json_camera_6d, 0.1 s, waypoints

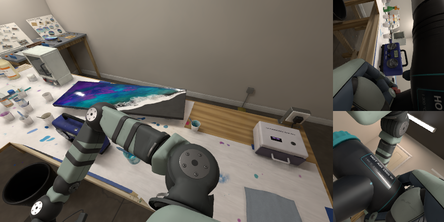R -273 439 295, 16 99 0, 19 -3 -98, 59, tips 18 5 104, 18 83 106, 3 71 105, -12 66 104. L -257 435 378, 25 -95 17, 73 7 -68, 0, tips 18 -37 68, 14 -43 106, 5 -37 62, -9 -34 55. Base. Head -71 44. Camera 1567, -2 -71 -70
{"right": {"position": [-0.273, 0.439, 0.295], "rotation": [0.969, -0.155, 0.195, 0.192, -0.031, -0.981], "gripper": 0.059, "thumb": [0.018, 0.005, 0.104], "index": [0.018, 0.083, 0.106], "middle": [0.003, 0.071, 0.105], "ring": [-0.012, 0.066, 0.104]}, "left": {"position": [-0.257, 0.435, 0.378], "rotation": [-0.637, -0.292, -0.714, 0.730, 0.071, -0.680], "gripper": 0.000, "thumb": [0.018, -0.037, 0.068], "index": [0.014, -0.043, 0.106], "middle": [0.005, -0.037, 0.062], "ring": [-0.009, -0.034, 0.055]}, "base": [0.000, 0.000, 0.000], "head": [-1.237, 0.761]}

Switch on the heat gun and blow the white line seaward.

{"right": {"position": [-0.273, 0.438, 0.294], "rotation": [0.967, -0.161, 0.198, 0.196, -0.032, -0.980], "gripper": 0.043, "thumb": [0.018, 0.056, 0.086], "index": [0.017, 0.057, 0.108], "middle": [0.004, 0.059, 0.102], "ring": [-0.011, 0.060, 0.103]}, "left": {"position": [-0.256, 0.434, 0.378], "rotation": [-0.630, -0.299, -0.717, 0.735, 0.069, -0.675], "gripper": 0.000, "thumb": [0.017, -0.037, 0.067], "index": [0.015, -0.037, 0.104], "middle": [0.005, -0.037, 0.063], "ring": [-0.009, -0.034, 0.055]}, "base": [0.000, 0.000, 0.001], "head": [-1.228, 0.762]}
